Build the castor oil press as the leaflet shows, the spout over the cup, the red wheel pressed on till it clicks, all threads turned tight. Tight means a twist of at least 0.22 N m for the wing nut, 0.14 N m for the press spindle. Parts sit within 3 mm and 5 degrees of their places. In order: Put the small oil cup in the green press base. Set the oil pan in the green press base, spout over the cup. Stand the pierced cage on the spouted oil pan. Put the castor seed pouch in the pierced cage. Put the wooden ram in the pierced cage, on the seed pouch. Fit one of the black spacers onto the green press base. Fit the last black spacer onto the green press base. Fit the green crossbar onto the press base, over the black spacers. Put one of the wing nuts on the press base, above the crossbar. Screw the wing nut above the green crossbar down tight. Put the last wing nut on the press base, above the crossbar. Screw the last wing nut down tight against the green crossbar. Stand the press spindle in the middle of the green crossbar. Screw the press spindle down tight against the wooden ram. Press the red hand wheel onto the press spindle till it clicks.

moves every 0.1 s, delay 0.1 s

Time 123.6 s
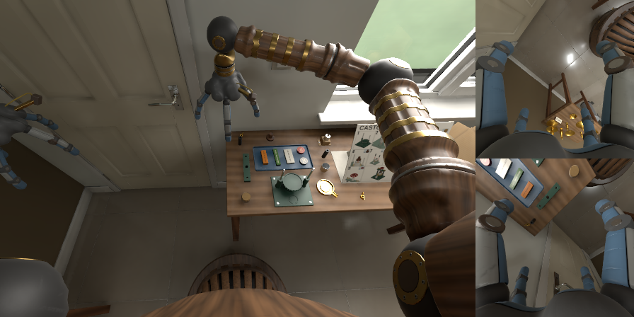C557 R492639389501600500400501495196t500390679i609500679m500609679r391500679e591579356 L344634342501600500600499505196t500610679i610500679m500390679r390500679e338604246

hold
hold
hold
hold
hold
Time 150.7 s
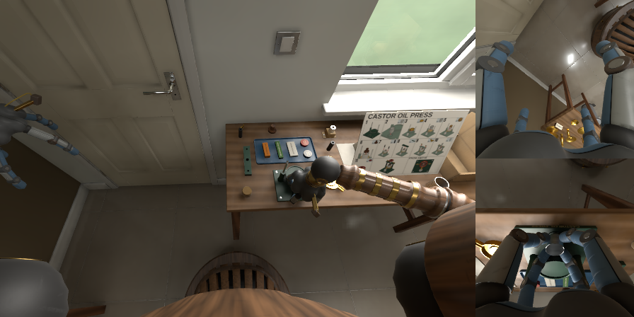C557 R566701340501598518426488566036t500473679i527499679m501528678r472500678e656615278 L343633342500600500600500506196t500610679i610500679m500390679r390500679e337604247

Rt500494500i506500500m500505500r495500500
hold
Rm499503501
Rr499500501
Ri500501500
hold
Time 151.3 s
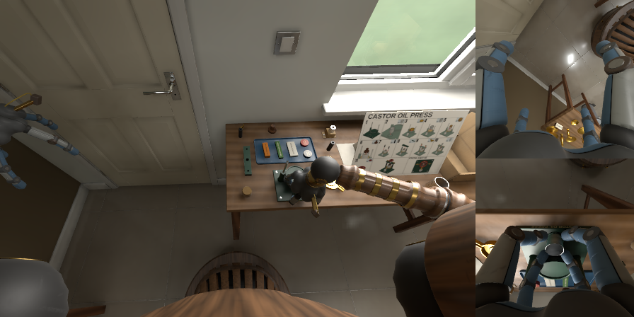C557 R566701340501598518426488566046t500467679i533500679m500533679r468500679e656615278 L343633342500600500600500506196t500610679i610500679m500390679r390500679e337604247

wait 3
R502501499
hold
R501500500
hold
Rm498501501
R501497499t500497500i503500500m498504501r497500500
R501486499500499500500t500492500i508500500m498511501r491500500
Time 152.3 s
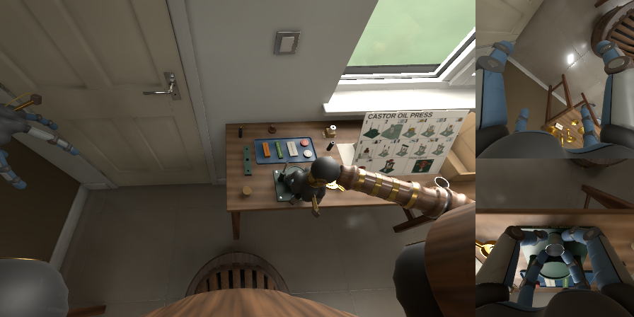C557 R566701340501598518426488566046t500467679i533500679m501532679r468500679e656615278 L343633342500600500600500506196t500610679i610500679m500390679r390500679e337604247

R501472500499498500500t500487500i513500500m498518500r486500500
R502459500498497500500t500484500i517500500m498524499r483500500
R503452500498495501500t500483500i518500500m500519499r482500500
R508448503498494501500t500488500i513500500m501510500
R514448505497494500500
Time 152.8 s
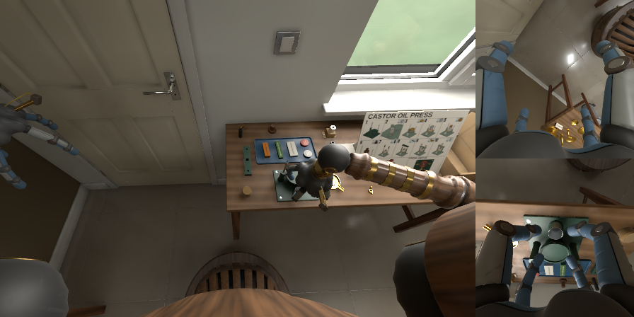C557 R567682340499599516422489562093t500446679i553500679m499558679r447500679e661602281 L343633342500600500600500506196t500610679i610500679m500390679r390500679e337604247

R522451508497494500500m501500500
R531458512497494501500t500499500
R540469516497494501500
R547481519497494501500
R550496520497494500500
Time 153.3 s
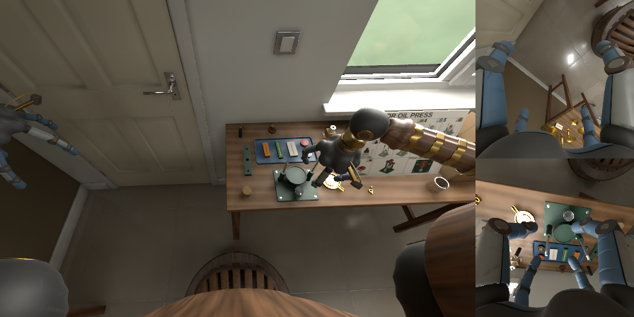C557 R583660347497599510415492553098t500442679i558500679m500559679r442500679e668584275 L343633342500600500600500506196t500610679i610500679m500390679r390500679e337604247

R549510519497494500500
R541525517498494500500
R532537513498495500500e499509497
R521541507498495500500
R511540503499496500500
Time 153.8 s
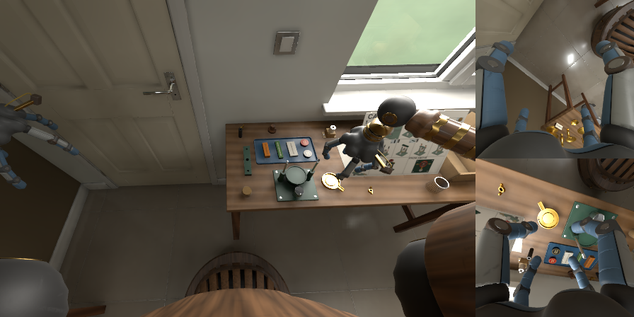C557 R604672356495600504410494543098t500442679i558500679m500559679r442500679e669585270 L343633342500600500600500506196t500610679i610500679m500390679r390500679e336604247

R505536501499497499500
R501530499500498499500
R500522499
R500516499500499500500
R500508499
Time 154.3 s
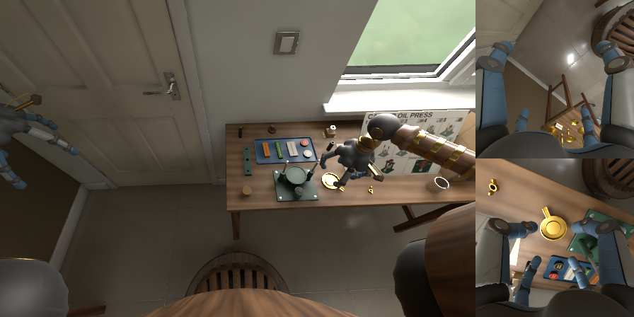C557 R606688356495600502408495539098t500442679i558500679m500559679r442500679e666593271 L343633342500600500600500506196t500610679i610500679m500390679r390500679e336604247

hold
hold
hold
hold
R500514499500498500500
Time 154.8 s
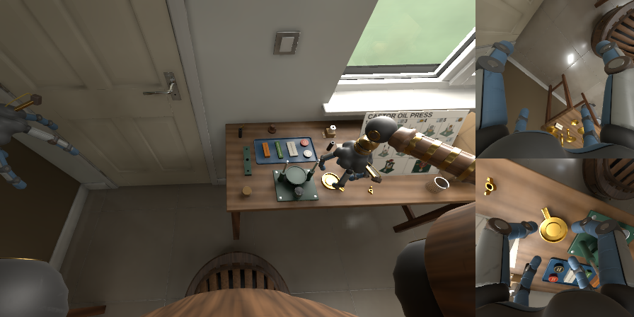C557 R606690356495600502408495538098t500442679i558500679m500559679r442500679e666594271 L343633342500600500600500506196t500610679i610500679m500390679r390500679e336604247

R500528499501497500500
R499532499501498500500e494514505
R500528499e494512506
R500522499
R501516498
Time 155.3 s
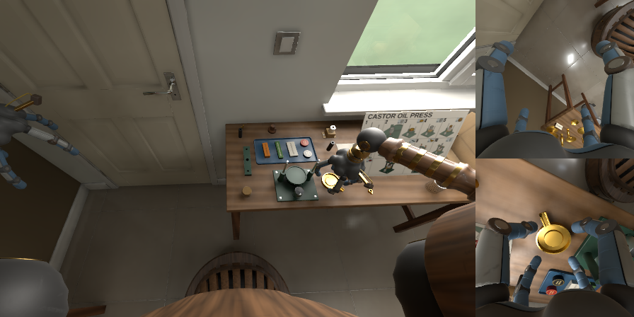C557 R606705356495600502407494536098t500442679i558500679m500559679r442500679e664601272 L343634342500600500600500506196t500610679i610500679m500390679r390500679e336604247

R501508498
R500502499
hold
hold
R500500499500499500500t500505500i494500500m500495500r505500500
hold
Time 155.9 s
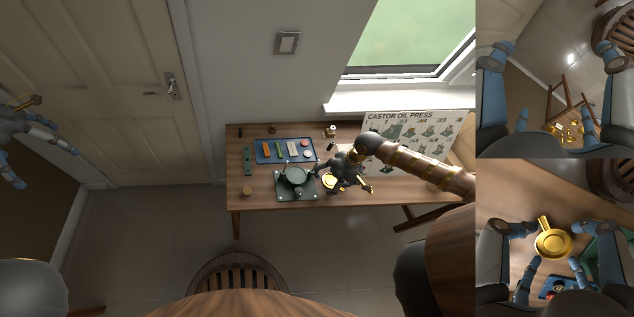C557 R606707356495600502407495536098t500442679i558500679m500559679r442500679e663602273 L343634342500600500600500506196t500610679i610500679m500390679r390500679e336604247

Rt500505500i494500500m500495500r505500500
Rt500505500i494500500m500495500r505500500
Rt500505500i494500500m500495500r505500500
Rt500505500i494500500m500495500r505500500
Rt500505500i494500500m500495500r505500500
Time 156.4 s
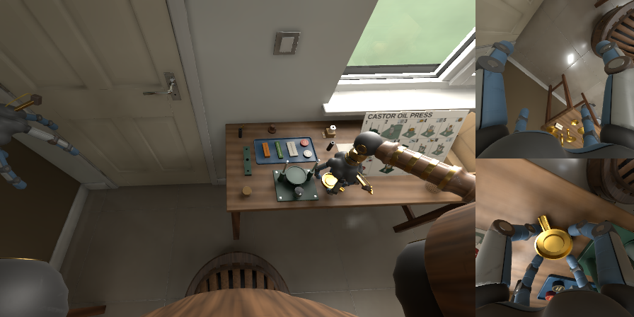C557 R606707356495600502406495535081t500450679i548500679m500550679r450500679e663602273 L343634342500600500600500506196t500610679i610500679m500390679r390500679e336604247

Rt500499500i499500500m500495500r501500500
Rt500499500m500495500
Rt500504499i493499498m500496499r506500498
Rt500510498i486500496m500491497r513500496
Rt500514496i480500493m500485494r519500494
Rt500514496i480500493m500483494r520500494
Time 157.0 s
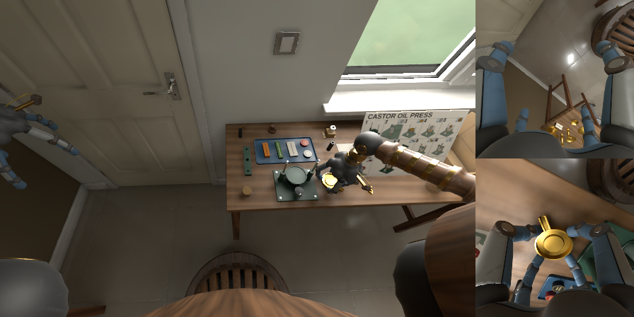C557 R606707356495600502406495535074t500452679i545501679m500546679r452500679e663602273 L343634342500600500600500506196t500610679i610500679m500390679r390500679e336604247

Ri480499493
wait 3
R500488500
R500475500500501500500
R501463499500504500500
R500455499500507500500
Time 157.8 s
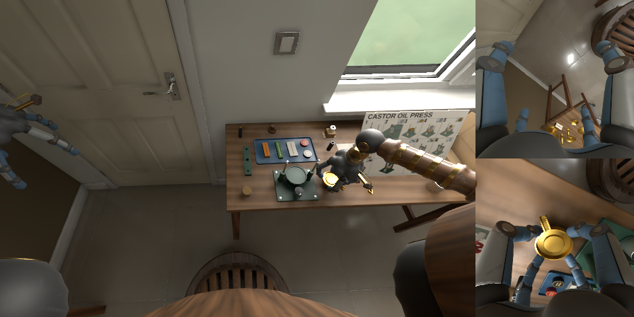C557 R606700356496600502407495536074t500453679i545501679m500546678r452500679e665598272 L343633342500600500600500505196t500610679i610500679m500390679r390500679e336604247

R497451499500509500500
R494449500500509500500e506478503
R490449500499510500500e504478509
R484450500499510500500e503479512
R476453501500510500500e500484517
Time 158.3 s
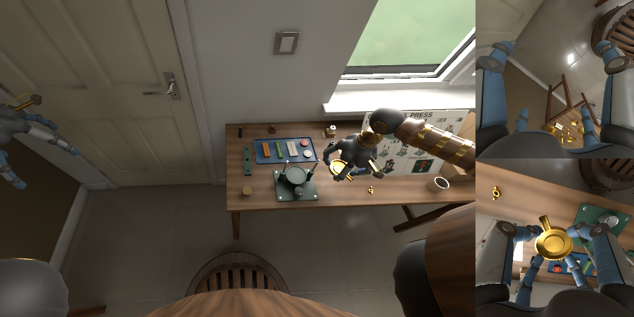C557 R602673356496600502415496552074t500453679i545501679m500546678r452500679e668586273 L343633342500600500600500506196t500610679i610500679m500390679r390500679e336604247

R470458502500510500500e497487524
R463466502499511500500e493493532
R457474502499511500500e489497538
R452486502500510500500e485504541
R452500503500510500500e481511542
